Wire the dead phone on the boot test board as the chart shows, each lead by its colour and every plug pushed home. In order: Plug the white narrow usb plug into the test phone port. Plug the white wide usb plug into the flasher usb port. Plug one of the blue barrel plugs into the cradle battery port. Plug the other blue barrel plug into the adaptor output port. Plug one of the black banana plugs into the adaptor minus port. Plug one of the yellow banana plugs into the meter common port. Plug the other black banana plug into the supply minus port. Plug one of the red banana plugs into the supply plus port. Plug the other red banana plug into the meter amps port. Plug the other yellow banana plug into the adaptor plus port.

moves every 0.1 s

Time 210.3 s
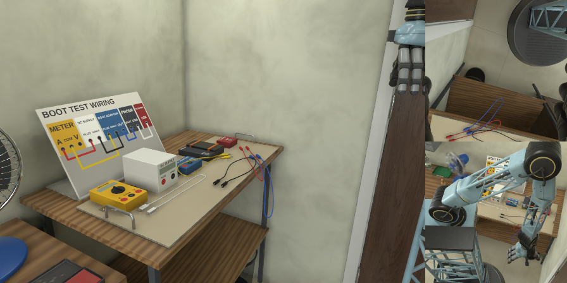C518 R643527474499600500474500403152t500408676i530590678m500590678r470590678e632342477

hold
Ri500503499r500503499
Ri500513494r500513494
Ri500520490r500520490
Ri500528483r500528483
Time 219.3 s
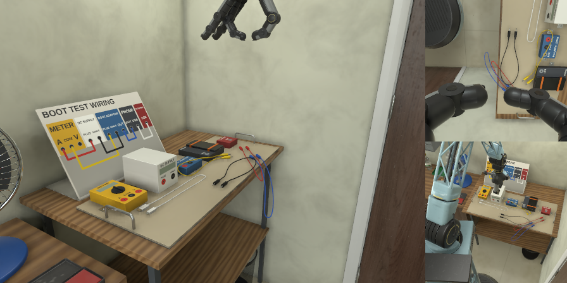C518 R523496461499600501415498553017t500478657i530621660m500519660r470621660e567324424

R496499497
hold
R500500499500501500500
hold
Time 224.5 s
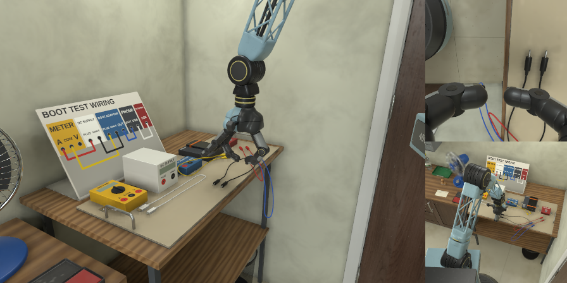C518 R522585460499600501416498554017t500478657i530621660m500519660r470621660e567414424

hold
R488502507
R475503515
R465504521
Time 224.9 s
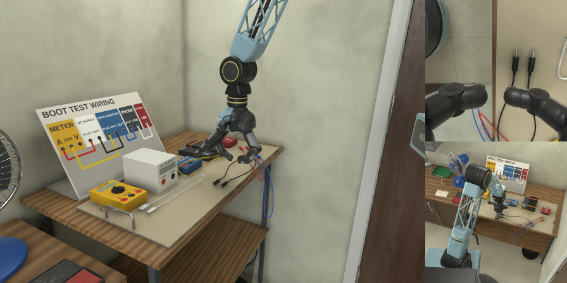C518 R515586465499600501416498554017t500478657i530621660m500519660r470621660e565416426

R459504525
R454504528
R452505530
R452505529500499501500
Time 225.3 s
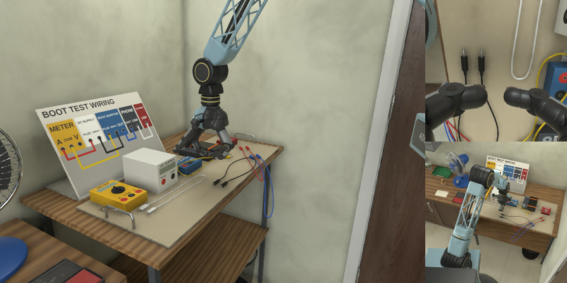C518 R495588477499600500416499554017t500478657i530621660m500519660r470621660e556427431

R454505528
R459505525
R463506522
R469509518
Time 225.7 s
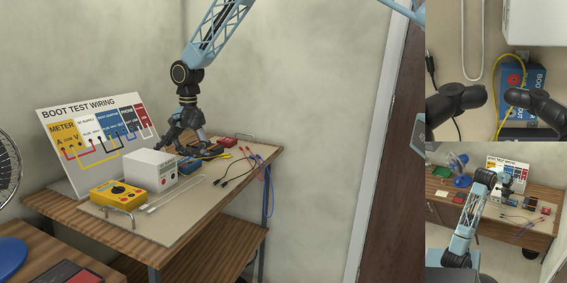C518 R477590488499600500415499553017t500478657i530621660m500519660r470621660e548440436

R476512515
R483513511
R489512507
R494507504
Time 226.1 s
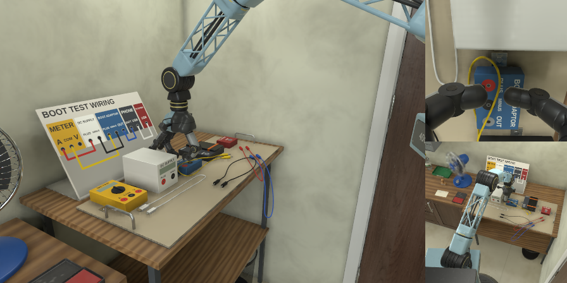C518 R471595492499600500415499553017t500478657i530621660m500519660r470621660e543450439

hold
R500500500
hold
hold
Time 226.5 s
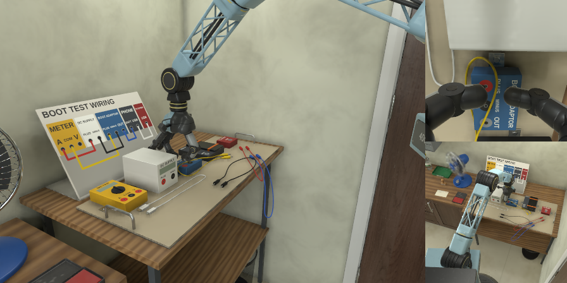C518 R470596492498600500415498553017t500478657i530621660m500519660r470621660e543451439

R500502501
R500504502501499500500
R500505502
R500505500
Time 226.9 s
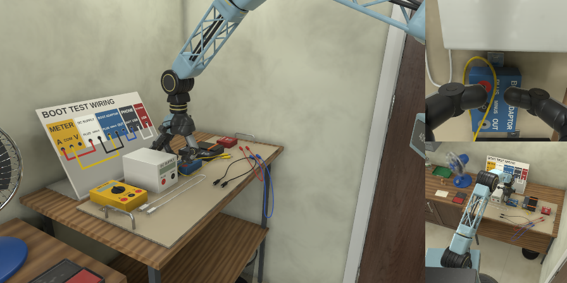C518 R470597493498600501415498553017t500478657i530621660m500519660r470621660e542452439

R501505500
R501506500
R500506500
R500505500
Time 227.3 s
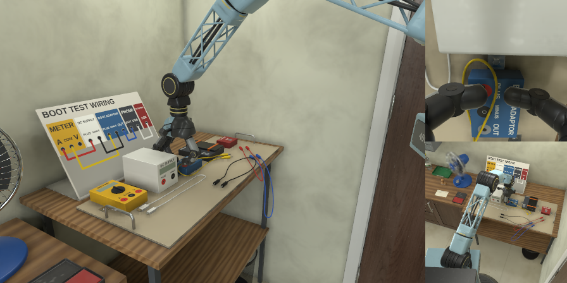C518 R470600493498600501415498553017t500478657i530621660m500519660r470621660e541453440

R500505500
R500505500
R500505500
R500505500
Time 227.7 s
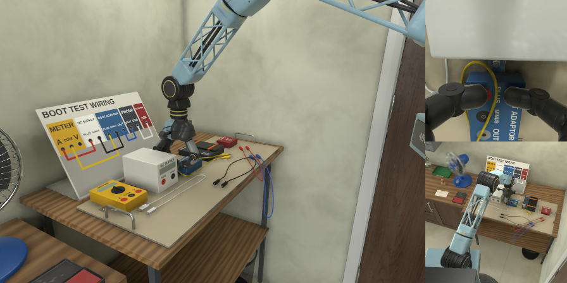C518 R470602493498600501415498553017t500478657i530621660m500519660r470621660e541455440

R500504500
R500500500t500500501
hold
hold
hold
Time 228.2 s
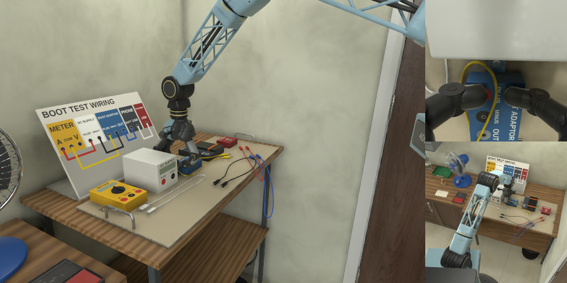C518 R470602493498600501415498553016t500479658i530621660m500519660r470621660e541455440

Rt500500501
hold
hold
Rt500500501
R500501500
hold
Rt500500501
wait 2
Rt500502500i500503497m500498500r500503497
Rt500505500m500495500
hold
Rt500504500m500495500
Rt500503500m500495500
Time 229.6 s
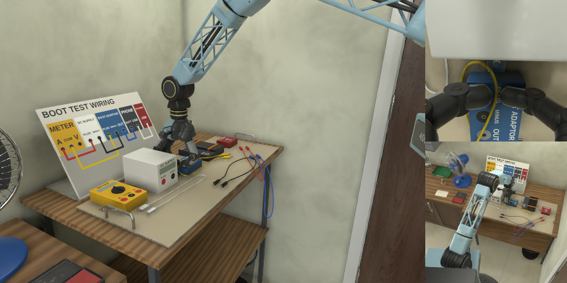C518 R470602493498600501415498553007t500484657i530620661m500514660r470620661e541455440

Rt500503500m500495500
Rt500503500m500495500
Rt500504500m500496500
Rm500495500
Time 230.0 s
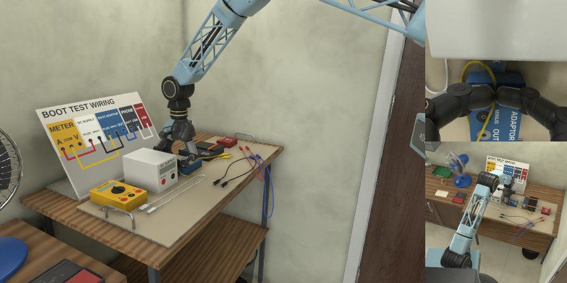C518 R470602493498600501415498553000t500487657i530620661m500508660r470620661e541455440

Rt500504500m500495500
R500501500t500504500m500495500
Rt500504500
Rt500501499m500497498
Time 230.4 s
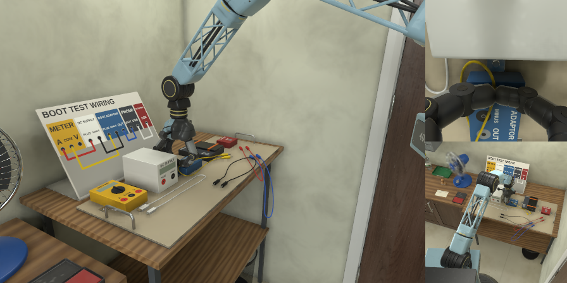C518 R470602493498600501415498553000t500488658i530620661m500507661r470620661e541455440

Rt500503498i500501499m500493496r500501499
Ri500497503r500497503
R500501500t500504498i500495504r500495504
Ri500495504r500495504
Ri500495504r500495504
Ri500496503r500496503
hold
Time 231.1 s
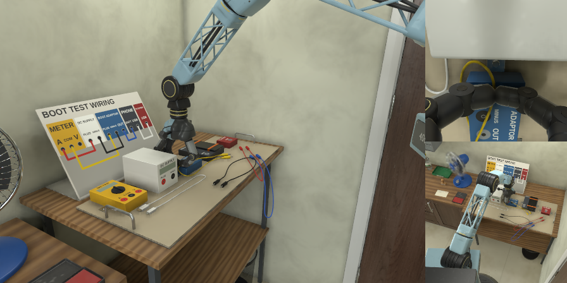C518 R470602493498600501415498553000t500488658i530613667m500507661r470613667e541455440

Ri500498501r500498501
hold
Ri500499501r500499501
R501496501i500496502r500496502
R506485503500499500500
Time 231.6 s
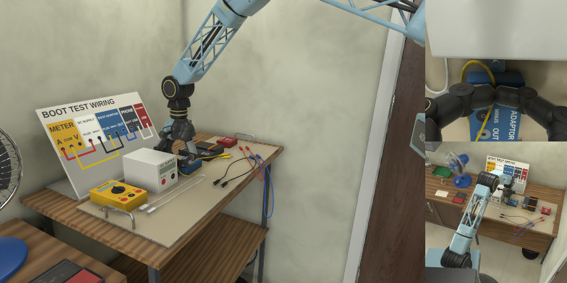C518 R470602493498600501415498553000t500488658i530611668m500507661r470611668e541454440

R512472506500498500500i500498501r500498501
R521462510500497500500i500496502r500496502
R528459512500495499500i500495503r500495503
R534458513499493499500
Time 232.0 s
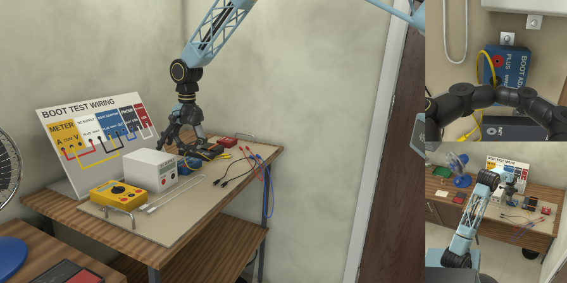C518 R479587497498600502412497548000t500488658i530604672m500507661r470604672e549442440

R537458513499491499500i500496502r500496502
R538457514499491500500
R537457515499491500500
R535456518499491499500
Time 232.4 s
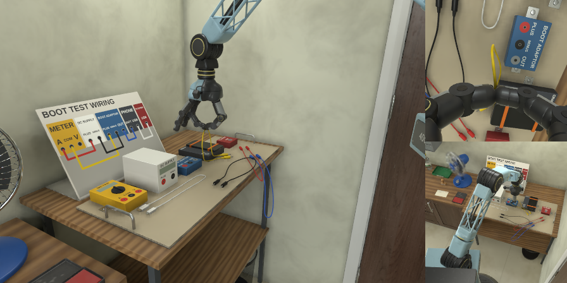C518 R495568503497600501407497536000t500488658i530600674m500507661r470600674e565427441

R532455519499491499500
R530454518500491499500
R528452515500491499500
R522448509499491499500
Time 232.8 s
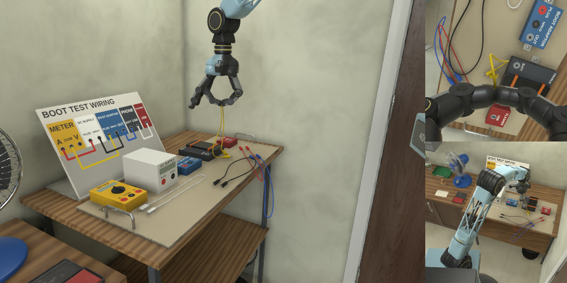C518 R508548510497600501403497522000t500488658i530600674m500507661r470600674e579416439

R515446502499491499500
R508444494499491499500
R500446484500490499500
R491456472500490499500
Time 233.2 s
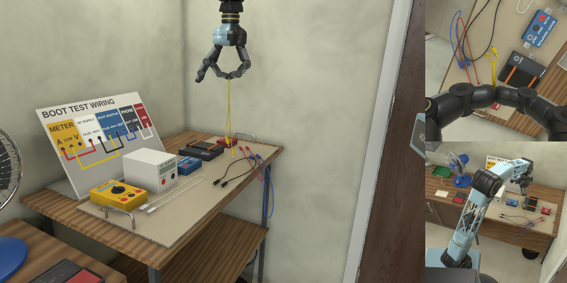C518 R512524508497600501400497507000t500488658i530600674m500507661r470600674e588406432

R482469461499490499500
R475483453499490499500
R472492450500491499500
R471496449500492500500
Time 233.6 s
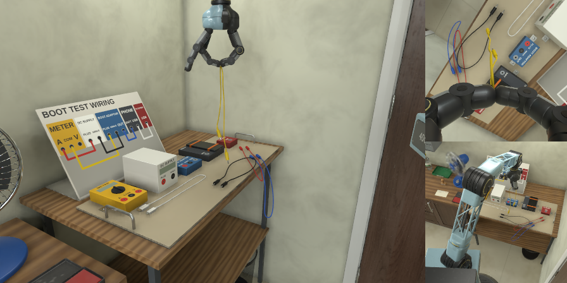C518 R504515492498600500400498494000t500488658i530600674m500507661r470600674e588401422

R471497449499493500500
R472498449499496500500
R471499450500498500500
R470499450
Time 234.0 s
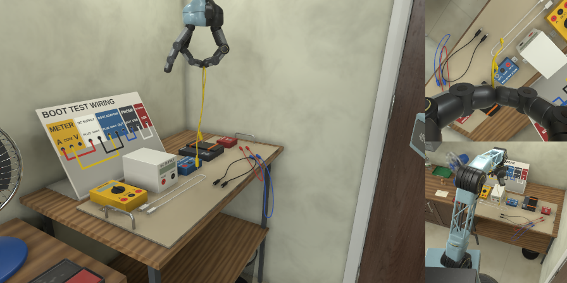C518 R490514467498600500401498486000t500488658i530600674m500507661r470600674e585399414

R471500450
R471500450
R471500450
R471500451499500501500
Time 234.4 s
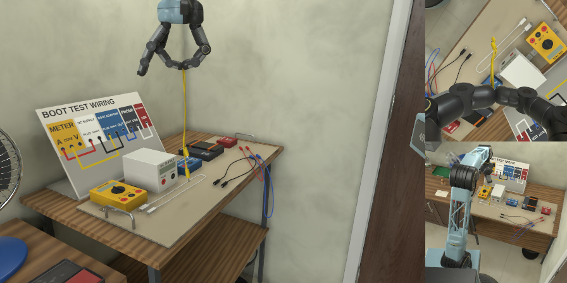C518 R477514444499600501401499485000t500488658i530600674m500507661r470600674e579400407

R472500453e487504491
R474500457e487505492
R477500462
R480499467
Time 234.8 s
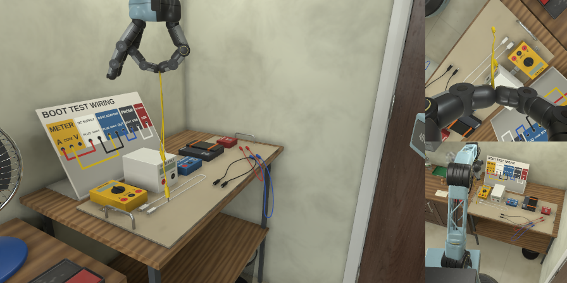C518 R466514425498600500401498486000t500488658i530600674m500507661r470600674e573402403

R485499472
R488500479
R491500485
R495500492
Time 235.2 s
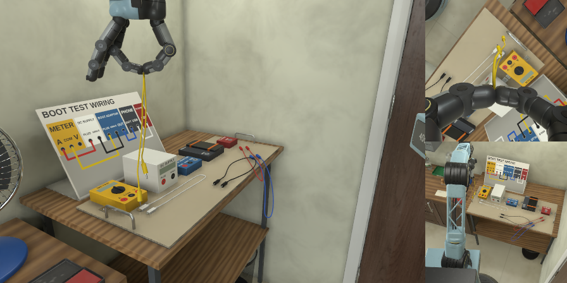C518 R460514416498600500401498486000t500488658i530600674m500507661r470600674e569403400

hold
hold
hold
hold
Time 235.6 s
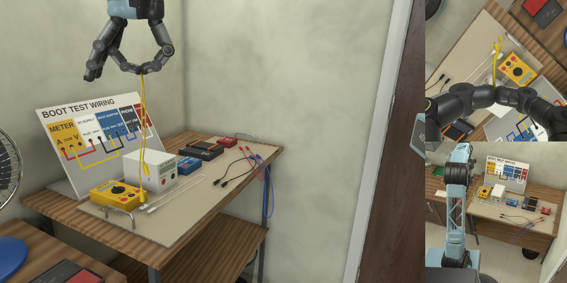C518 R460514415498600499401498486000t500488658i530600674m500507661r470600674e569403400

hold
hold
hold
hold
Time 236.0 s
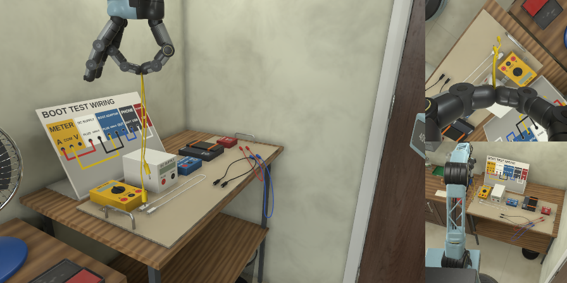C518 R460514415498600499401498486000t500488658i530600674m500507661r470600674e569403400

hold
hold
hold
hold
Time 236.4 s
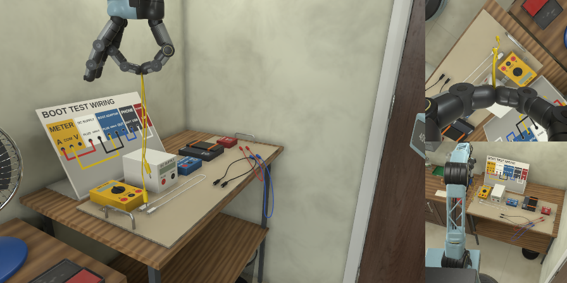C518 R460514415498600499401498486000t500488658i530600674m500507661r470600674e569403400

hold
hold
hold
hold
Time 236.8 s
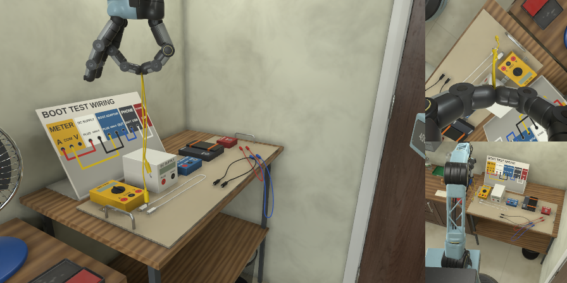C518 R460514415498600499401498486000t500488658i530600674m500507661r470600674e569403400

hold
hold
hold
hold
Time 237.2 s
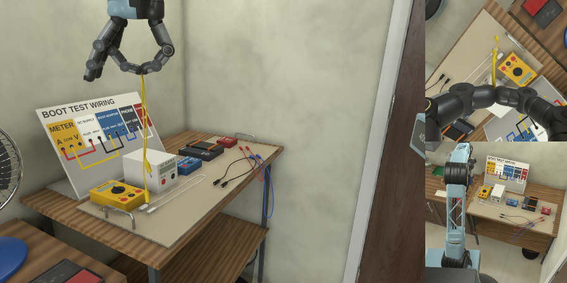C518 R460514415498600499401498486000t500488658i530600674m500507661r470600674e569403400

hold
R500509497
R500520495
R501529494
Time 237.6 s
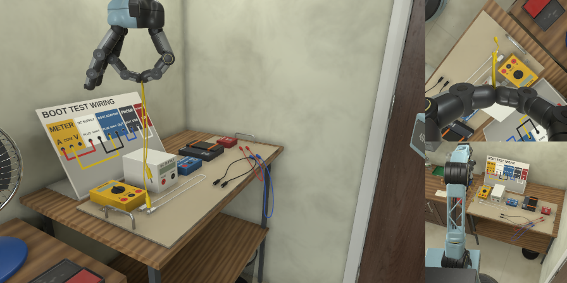C518 R460520413498600499401498486000t500488659i530600674m500507661r470600674e567404400

R503533495
R509535498
R514535503
R519534507
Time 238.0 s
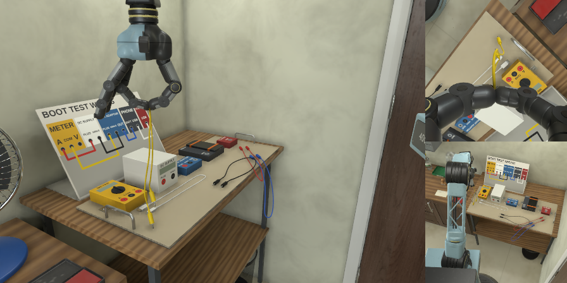C518 R464535414498600499401498486000t500488659i530600674m500507661r470600674e565406401

R522532509
R527527510
R532521509
R535516508
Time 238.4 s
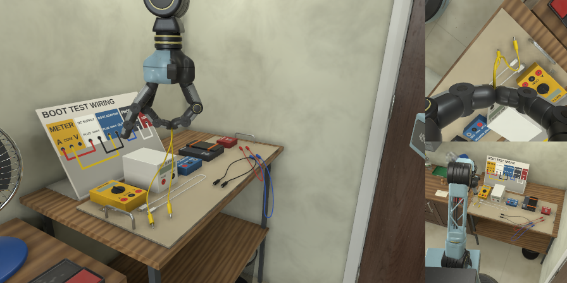C518 R475546417498600500401498486000t500488659i530600674m500507661r470600674e567405403

R537513507
R538514506
R537515506
R536517506
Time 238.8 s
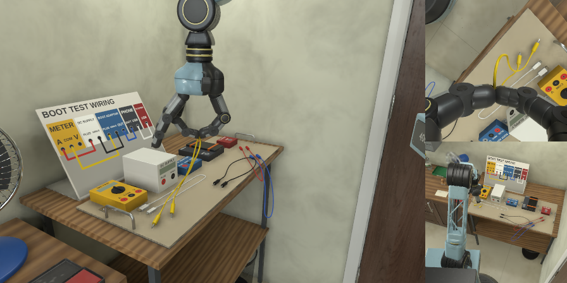C518 R493553420498600500401497486000t500488659i530600674m500507661r470600674e574401404

R535518506
R534520506
R533522506
R532524505
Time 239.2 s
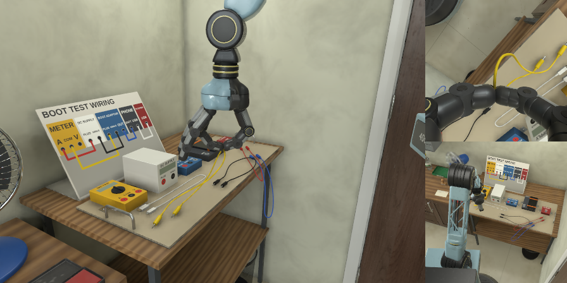C518 R507562423498600500401498486000t500488659i530600674m500507661r470600674e577400406

R531525505
R530526505
R528528505
R526530504500499500500
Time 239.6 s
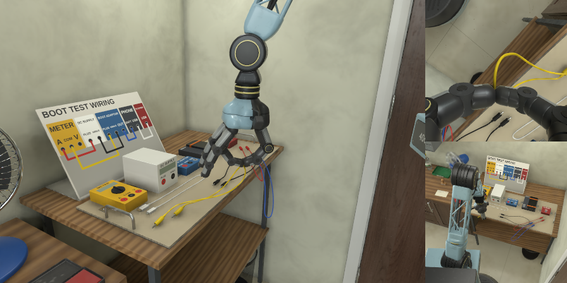C518 R520574425498600500401498486000t500488659i530600674m500507661r470600674e576402410

R524531504
R521532504
R519533503
R516531502
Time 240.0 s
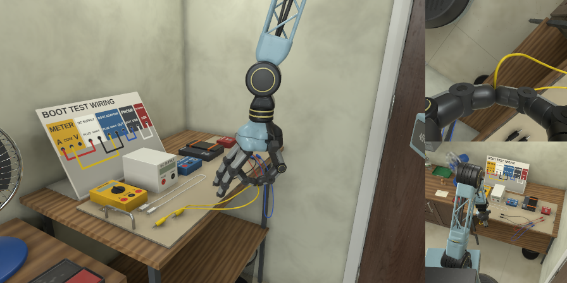C518 R529589426498600500401498485000t500488659i530600674m500506661r470600674e568409415

R512528502
R509525501
R507522501
R506517501
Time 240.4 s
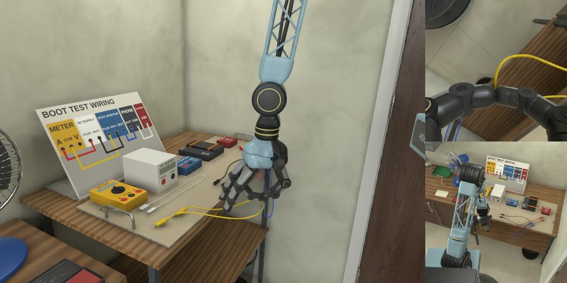C518 R533599427498600500401498485000t500488659i530600674m500506661r470600674e560416419

R504512501
R503506500
hold
R500500500
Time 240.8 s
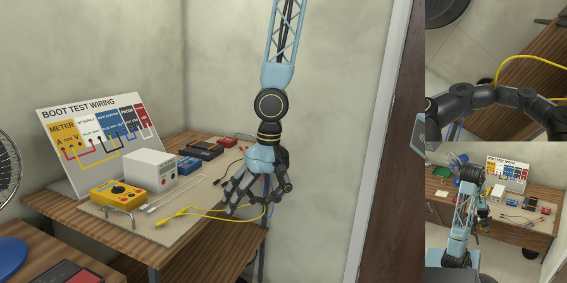C518 R534602427498600500401498485000t500488659i530600674m500506661r470600674e557419419

hold
hold
hold
hold
hold
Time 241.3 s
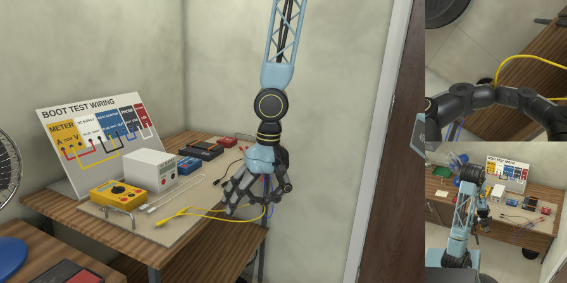C518 R534602427498600500401498485000t500488659i530600674m500506661r470600674e557419419

hold
hold
hold
Rt500502498i500504498m500497497r500504498
Rt500496499i500515491m500505498r500515491
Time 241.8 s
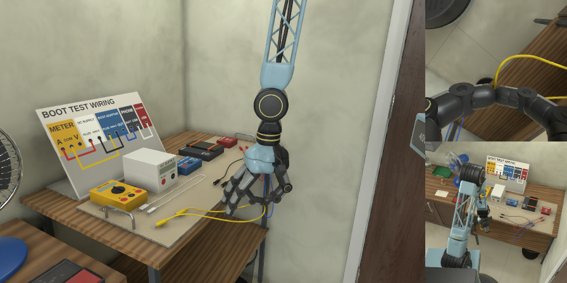C518 R534602427498600500401498485000t500488659i530601674m500507661r470601674e557419419

Rt500492499i500522485m500511499r500522485
Rt500490501i500519486m500512500r500519486
Rt500493500i500512490r500512490
hold
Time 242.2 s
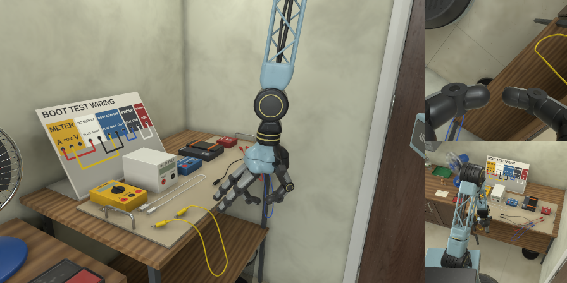C518 R534602427498600500401498485014t500480658i530623659m500518660r470623659e557419419

Ri500502498r500502498
hold
hold
hold
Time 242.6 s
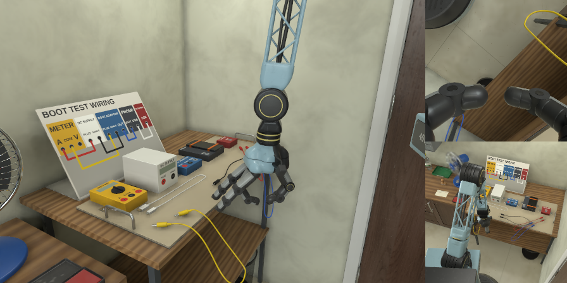C518 R534602427498600500401498485017t500479657i530624657m500519660r470624657e557419419

R500498500
R500497500
R500494500
R499491501
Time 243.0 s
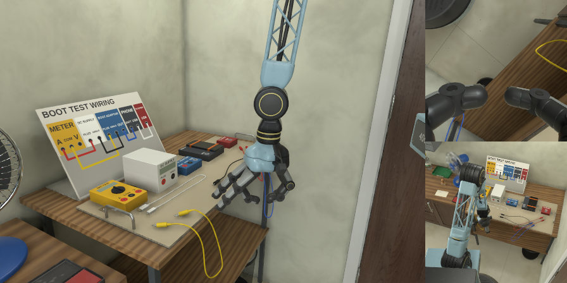C518 R534601427498600500401498485017t500479658i530624657m500519660r470624657e558418419

R497489502
R496488502
R497491502
hold
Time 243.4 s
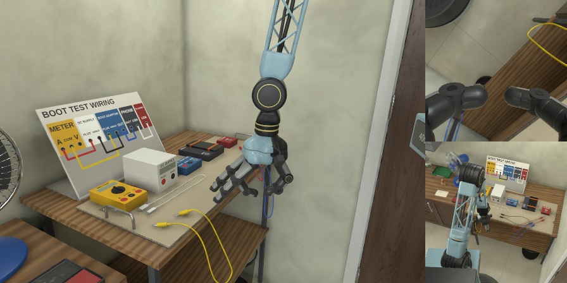C518 R532596428498600500401498485017t500479658i530624657m500519660r470624657e562414418

hold
hold
hold
hold
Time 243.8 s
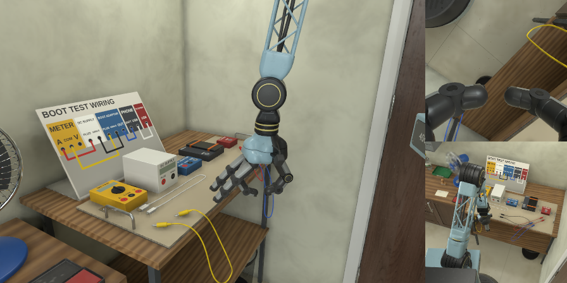C518 R532596428498600500401498485017t500479658i530624657m500519660r470624657e562414418

hold
hold
hold
hold
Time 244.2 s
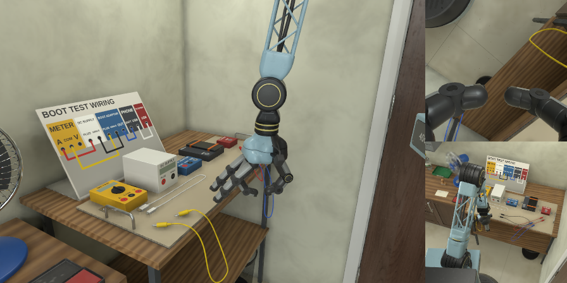C518 R532596428498600500401498485017t500479658i530624657m500519660r470624657e562414418

hold
hold
hold
hold
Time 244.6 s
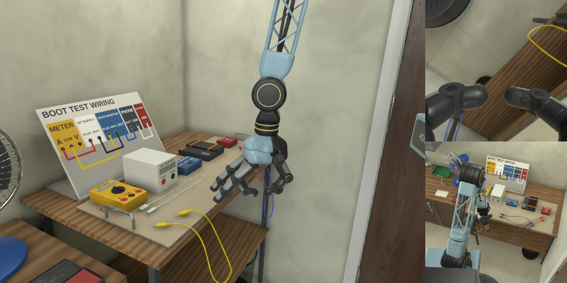C518 R533596428498600500401498485017t500479658i530624657m500519660r470624657e562414418

hold
hold
R496500501500507500500
R491500502500515500500
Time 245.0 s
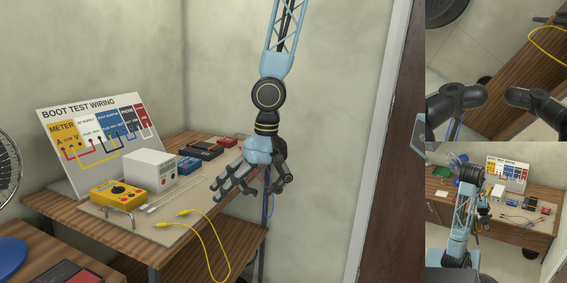C518 R532596428498600500401498489017t500479658i530624657m500519660r470624657e562414418

R486500503500521500500
R484500505500525500500
R482500506500527500500
R481501506500528500500
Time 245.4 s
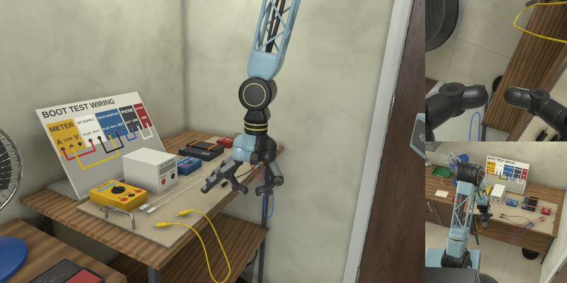C518 R525596430498600500403498526017t500479658i530624657m500519660r470625657e558416415

R481501506501528500500
R481501505501528500500
R481501505500529501500
R481501506500529501500
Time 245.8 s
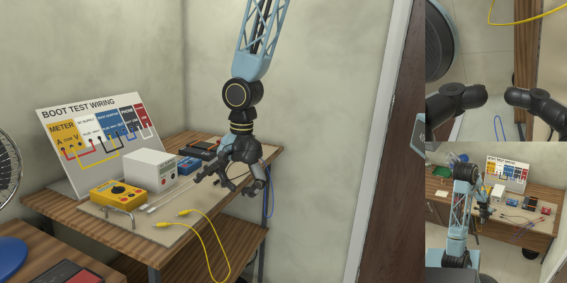C518 R517597433499600501424499565017t500479658i530624657m500519660r470625657e553419410

R481500506500528500500
R481500505501528500500
R481501505501529500500
R481501506500529501500
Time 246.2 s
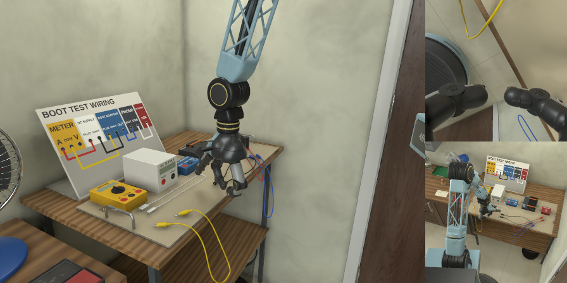C518 R509597435500600501459499591017t500479658i530624657m500519660r470625657e547422404

R481501506500528501500
R482501505501528500500
R481501505501528500500
R480501505501528500500e487511487
